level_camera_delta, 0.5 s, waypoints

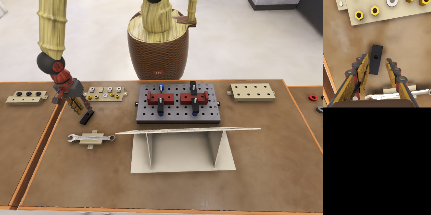R -390 646 469, 0 100 1, 99 0 -14, 38. Base. Camera 709, -3 81 59, 100 4 0

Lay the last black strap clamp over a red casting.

R494514496500525501500 B500500500
